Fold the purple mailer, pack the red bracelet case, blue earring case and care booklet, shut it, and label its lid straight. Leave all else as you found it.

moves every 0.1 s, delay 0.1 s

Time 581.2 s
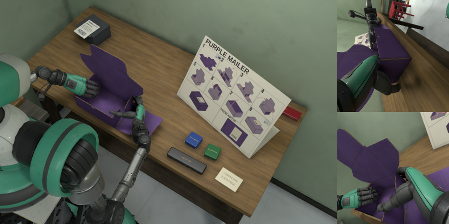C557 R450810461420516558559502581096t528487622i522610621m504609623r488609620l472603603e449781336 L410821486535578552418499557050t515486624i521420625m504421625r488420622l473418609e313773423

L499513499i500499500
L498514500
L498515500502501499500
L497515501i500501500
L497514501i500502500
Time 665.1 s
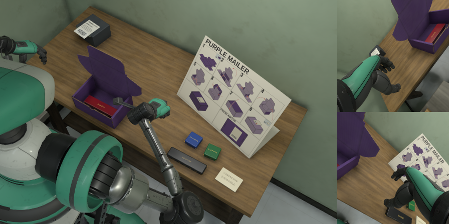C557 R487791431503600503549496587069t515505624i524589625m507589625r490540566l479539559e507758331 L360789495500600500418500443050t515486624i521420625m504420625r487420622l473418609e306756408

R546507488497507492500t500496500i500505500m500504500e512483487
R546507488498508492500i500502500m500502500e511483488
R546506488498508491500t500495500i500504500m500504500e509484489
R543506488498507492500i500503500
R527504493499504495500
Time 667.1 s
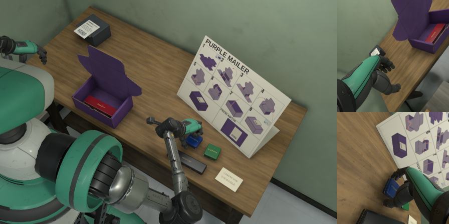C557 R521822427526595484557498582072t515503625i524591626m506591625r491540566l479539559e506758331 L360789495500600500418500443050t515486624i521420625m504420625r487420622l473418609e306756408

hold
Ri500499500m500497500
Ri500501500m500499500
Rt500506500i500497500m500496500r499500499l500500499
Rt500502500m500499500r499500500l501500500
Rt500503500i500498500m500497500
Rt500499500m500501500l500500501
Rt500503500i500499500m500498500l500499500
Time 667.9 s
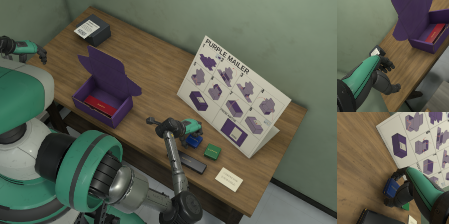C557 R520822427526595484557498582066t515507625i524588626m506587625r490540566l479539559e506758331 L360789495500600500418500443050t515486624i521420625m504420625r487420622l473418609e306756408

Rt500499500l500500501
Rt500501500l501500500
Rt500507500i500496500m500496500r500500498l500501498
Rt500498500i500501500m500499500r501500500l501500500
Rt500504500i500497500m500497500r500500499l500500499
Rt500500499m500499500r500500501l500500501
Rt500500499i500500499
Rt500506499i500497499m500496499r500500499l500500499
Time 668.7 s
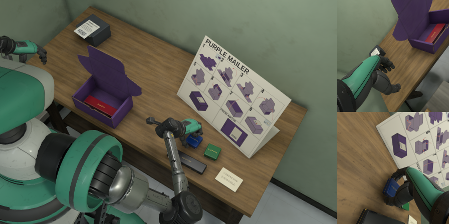C557 R520822427526595484557498582057t515511625i523584626m506583625r490540566l479539559e506758331 L360789495500600500418500443050t515486624i521420625m504420625r487420622l473418609e306756408

Rt500501500i500498500m500499500r500500501l500500501
Rt500502500i500497500m500498500r500500501
Rt500503500r500500501l501500501
Rt500510499i500495500m500495499r500500498l501500498
Rt501517498i500492500m500492499r500500497
Rt501517498r500500497l501500497
Rt501518497i499491499m500490498r500500497
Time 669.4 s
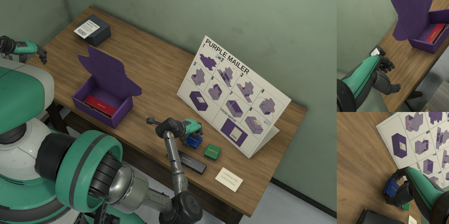C557 R520822427526595484557498582050t515515624i524580625m506580625r490540564l479539558e506758331 L360789495500600500418500443050t515486624i521420625m504420625r487420622l473418609e306756408

Rr500500497l501500497
Rr500500497
Rr500500497l500500498
Rr500500497l500500498
hold
Rr500501498l500501498
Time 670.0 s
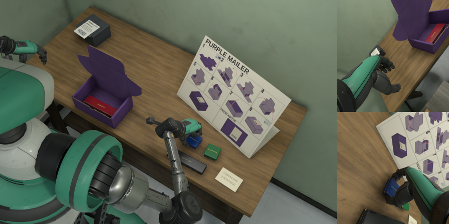C557 R520822427526595484557498582050t515515624i524580625m507580625r490540559l479539553e506758331 L360789495500600500418500443050t515486624i521420625m504420625r487420622l473418609e306756408

hold
hold
R499487499r499501499l500501499
R498472497
R496459494e514485493
R494452491r500502499e516482493
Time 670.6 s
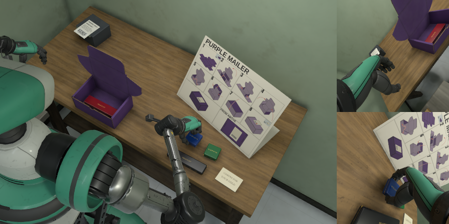C557 R520814426526595484557498582050t515515624i524580625m507580625r490541557l478541551e508756330 L360789495500600500418500443050t515486624i521420625m504420625r487420622l473418609e306756408

R494449490e514481493
R494452490e511483495
R496470494e507489498
R498489498
hold
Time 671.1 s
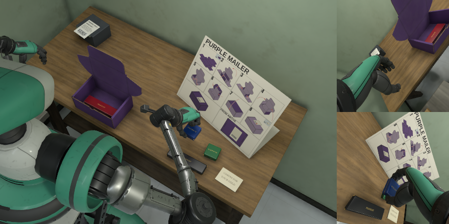C557 R517793422527595484556498582050t515515624i524580625m507580625r490543556l478541551e514748326 L360789495500600500418500443050t515486624i521420625m504420625r487420622l473418609e306756408

hold
R484498502500493500500
R468495504500484500500
R461494504500480500500
R461494505500480501500
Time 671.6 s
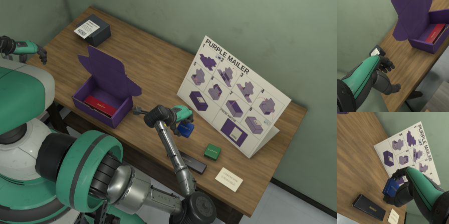C557 R508792423529595488544498590050t515515624i524580625m507580625r490543556l478541551e514748327 L360789495500600500418500443050t515486624i521420625m504420625r487420622l473418609e306756408

R461494505500481501500
R461494505500481501500
R462494505500481500500
R462494505500480500500
R461494505500480501500
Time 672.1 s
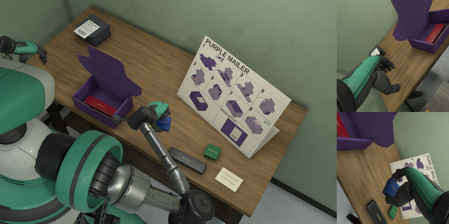C557 R487789426531595499509498600050t515515624i524580625m507580625r490543556l478541551e513750328 L360789495500600500418500443050t515486624i521420625m504420625r487420622l473418609e306756408

R462495505500480501500
R462494506500481501500
R462495508500481501500
R461497512500480501500
R461500516500480501500
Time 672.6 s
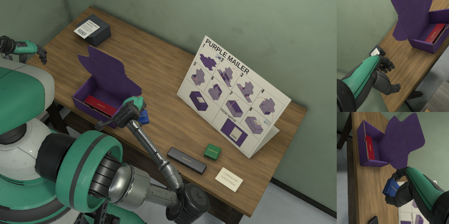C557 R467786430529595510473499596050t515515624i524580625m507580625r490543556l478541551e511754335 L360789495500600500418500443050t515486624i521420625m504420625r487420622l473418609e306756408

R461502522500481500500
R461503527500481500500
R461505530500480501500
R461506532501480501500
R461506533501481501500
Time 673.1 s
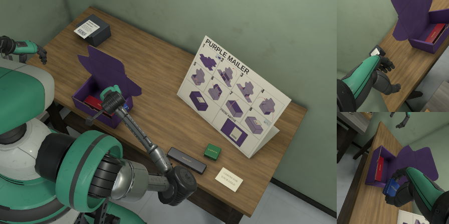C557 R445788444524595519440499580050t515515624i524580625m507580625r490543556l478541551e503760352 L360789495500600500418500443050t515486624i521420625m504420625r487420622l473418609e306756408

R461506533500481501500
R461506533500480501500
R463506531501482501500
R477504520501489501500
hold
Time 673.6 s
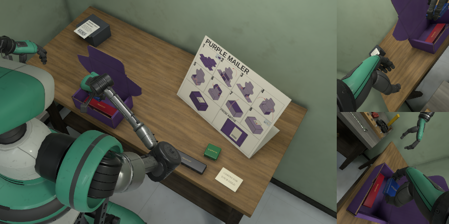C557 R425791462516595526417499555050t515515624i524580625m507580625r490543556l478541551e492760372 L360789495500600500418500443050t515486624i521420625m504420625r487420622l473418609e306756408

hold
hold
R501499500500500501500
R500501502
R503512510501500499500
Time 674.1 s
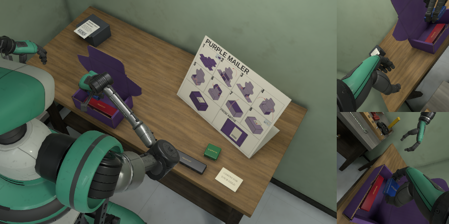C557 R425791462515595527416498554050t515515624i524580625m507580625r490543556l478541551e491760374 L360789495500600500418500443050t515486624i521420625m504420625r487420622l473418609e306756408

R505522518503500498500
R507526522504500498500
R507527521504499498500
R507526518
R506525514502500499500
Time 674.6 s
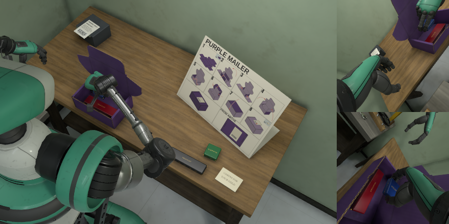C557 R428803472518593531415498553050t515515624i524580625m507580625r490543556l478541551e488760376 L360789495500600500418500443050t515486624i521420625m504420625r487420622l473418609e306756408

R505523511
R504521507
R503513503
hold
R500500500
